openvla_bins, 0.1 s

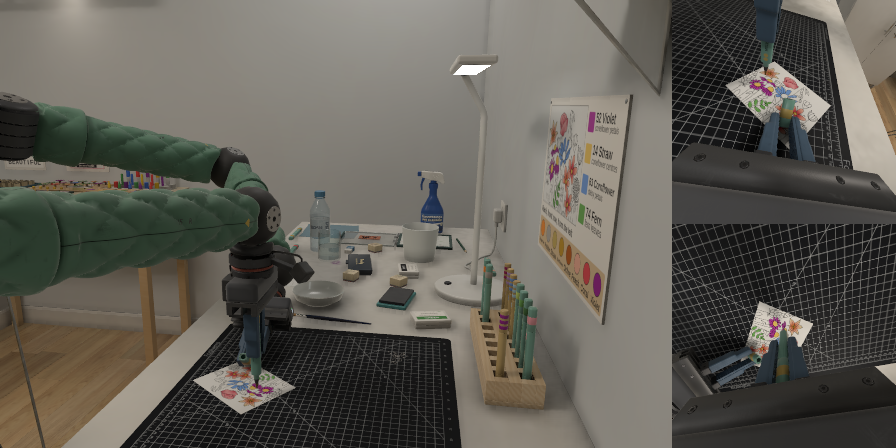R -126 191 822, 0 97 22, -16 22 -96, 12. L -153 237 927, -14 72 -68, -99 -4 16, 15. Base. Camera 457, 0 -97 -22

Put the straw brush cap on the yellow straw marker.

132 126 127 128 128 128 1 128 128 128 128 128 128 0 128 128 128
